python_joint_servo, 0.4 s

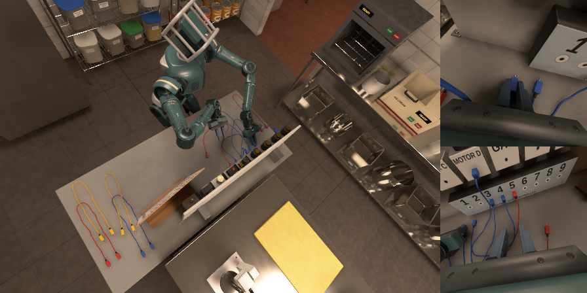R joints 110 45 -112 140 55 -103 126, 410 -226 133, 62 -39 -68, -54 -84 -1, 24. L joints 89 4 -113 73 47 -42 74, 618 -86 15, 66 -31 -68, -42 -91 0, 13. Torso joints 355. Base. Camera 449 -836 1267, -2 44 -90, 89 42 19
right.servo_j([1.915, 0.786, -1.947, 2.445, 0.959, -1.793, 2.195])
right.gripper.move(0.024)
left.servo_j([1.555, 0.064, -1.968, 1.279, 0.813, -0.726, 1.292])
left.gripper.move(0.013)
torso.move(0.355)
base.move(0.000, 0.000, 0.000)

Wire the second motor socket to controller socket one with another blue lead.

right.servo_j([1.914, 0.785, -1.947, 2.444, 0.959, -1.793, 2.196])
left.servo_j([1.648, 0.116, -1.954, 1.410, 0.863, -0.783, 1.308])
left.gripper.move(0.000)
